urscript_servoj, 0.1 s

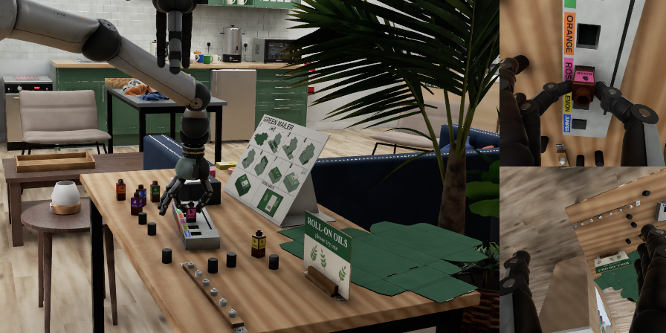R joints 135 -5 -110 84 -72 47 88, 478 86 498, 0 0 -100, 0 100 0, 126, tips 0 -75 145, 23 74 147, 0 74 147, -23 74 147. L joints 78 50 -119 45 -57 17 -82, 536 600 74, -3 5 -100, 100 9 -2, 21, tips 0 21 144, 23 -79 145, 0 -18 146, -23 -79 145. Torso joints 850. Base. Camera 458 -1026 566, 14 96 -22, 99 -14 3
servoj([2.3605, -0.0820, -1.9177, 1.4574, -1.2510, 0.8261, 1.5354]) # right
rq_move(0) # right
set_thumb([0.000, -0.075, 0.145]) # right
set_index([0.023, 0.074, 0.147]) # right
set_middle([0.000, 0.074, 0.147]) # right
set_ring([-0.023, 0.074, 0.147]) # right
servoj([1.3626, 0.8811, -2.0797, 0.7830, -1.0016, 0.3016, -1.4389]) # left
rq_move(214) # left
set_thumb([0.000, 0.021, 0.144]) # left
set_index([0.023, -0.079, 0.145]) # left
set_middle([0.000, -0.018, 0.146]) # left
set_ring([-0.023, -0.079, 0.145]) # left
set_torso([0.850])
set_base([0.000, 0.000, 0.0000])

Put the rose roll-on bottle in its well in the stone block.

servoj([1.3396, 0.8590, -2.0865, 0.7174, -0.9906, 0.3642, -1.4653]) # left
rq_move(243) # left
set_thumb([0.000, 0.008, 0.140]) # left
set_middle([0.000, 0.001, 0.139]) # left
